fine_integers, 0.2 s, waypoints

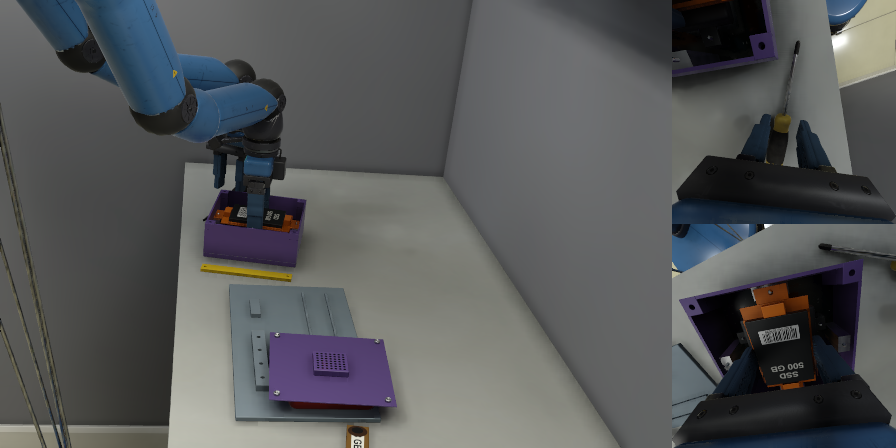R 538 8 63, 2 -2 -100, 67 74 0, 76. L 590 186 50, 0 0 -100, -49 87 0, 38. Base. Camera -377 -1257 735, 61 69 -40, 78 -62 11
53840,752,6302,11207,29055,-142,7597,59004,18623,5011,-7865,30373,43,3769,0,0,0

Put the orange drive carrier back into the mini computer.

53857,647,5371,11269,29158,-104,6627,59153,18627,4919,-7869,30390,49,3769,7,-4,0
